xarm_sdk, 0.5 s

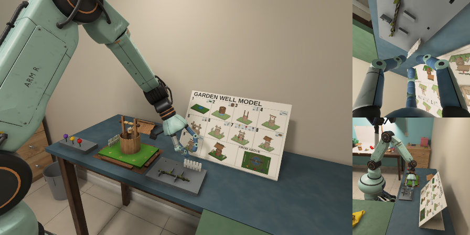R 400 -261 91, -3 -56 -83, 100 -5 0, 26, tips 0 -21 147, 18 10 146, -19 11 147. Base. Camera -148 -398 454, 87 31 -37, 35 -94 4
arm.set_servo_cartesian([399.5, -261.0, 91.4, 179.9, 34.0, 87.1])
arm.set_gripper_position(157)
arm.move_thumb(0.0, -21.4, 146.5)
arm.move_index(17.5, 10.2, 146.0)
arm.move_middle(-18.8, 11.0, 146.9)
base.move(0.0, 0.0, 0.0)

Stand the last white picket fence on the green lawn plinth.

arm.set_servo_cartesian([399.5, -261.5, 79.2, 180.0, 34.0, 86.9])
arm.set_gripper_position(160)
arm.move_thumb(0.0, -21.8, 146.6)
arm.move_index(18.3, 10.6, 146.3)
arm.move_middle(-18.3, 11.0, 147.1)
base.move(-0.1, 0.0, 0.0)
